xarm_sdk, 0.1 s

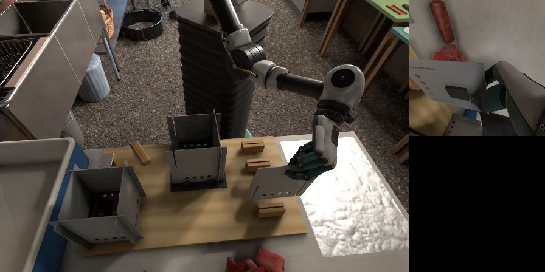R 533 -491 247, -43 -56 -71, 78 -63 2, 0, tips 17 39 123, 23 51 125, 7 51 124, -10 43 56, -22 41 51. Base. Camera 546 -825 710, -40 48 -78, 77 64 0
arm.set_servo_cartesian([532.8, -490.6, 246.6, 178.2, 45.1, 49.6])
arm.set_gripper_position(0)
arm.move_thumb(16.6, 39.1, 123.5)
arm.move_index(23.3, 51.0, 125.2)
arm.move_middle(7.0, 51.0, 124.3)
arm.move_ring(-10.3, 42.7, 56.3)
arm.move_little(-21.6, 41.4, 51.3)
base.move(0.0, 0.0, 0.0)

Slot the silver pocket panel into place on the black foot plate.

arm.set_servo_cartesian([523.9, -480.1, 273.3, 178.3, 45.0, 57.8])
arm.move_thumb(13.1, 58.0, 115.3)
arm.move_index(21.8, 43.1, 122.2)
arm.move_middle(5.6, 42.6, 119.6)
arm.move_ring(-10.4, 43.0, 56.1)
arm.move_little(-21.2, 41.3, 51.3)
base.move(0.1, 0.1, 0.0)
